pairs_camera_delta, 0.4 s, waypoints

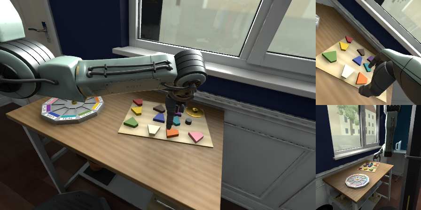R 49 47 546, -10 84 54, 18 -52 84, 48, tips 20 10 149, 20 102 150, 8 52 90, -13 48 80. Camera 440, 10 -84 -54

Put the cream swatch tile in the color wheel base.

position x=-67 y=+27 z=+44 rotation rx=+0.0 ry=-1.6 rz=-1.2 grip=+1 thumb thumb_x=+0 thumb_y=+0 thumb_z=+0 index index_x=+0 index_y=+0 index_z=+0 middle middle_x=+0 middle_y=-1 middle_z=+0 ring ring_x=+0 ring_y=+0 ring_z=+0
